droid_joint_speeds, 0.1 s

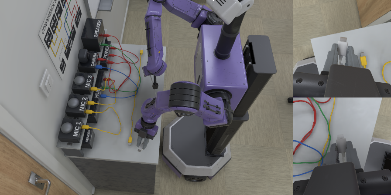R joints 115 18 62 125 59 110 -47, 356 -112 107, 18 -47 -87, -93 -36 0, 20. L joints 152 15 12 140 77 54 -43, 371 300 94, 19 45 -87, 92 -40 -1, 20. Torso joints 723. Base. Camera 308 730 1271, 4 -50 -86, -100 -6 -1

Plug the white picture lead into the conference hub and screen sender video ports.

[-0.02, -0.32, 0.01, -0.36, -0.09, -0.27, -0.55, 1.00, 0.12, 0.09, -0.15, -0.10, -0.20, -0.32, -0.59, 1.00, 0.000, 0.000, 0.000, 0.00]
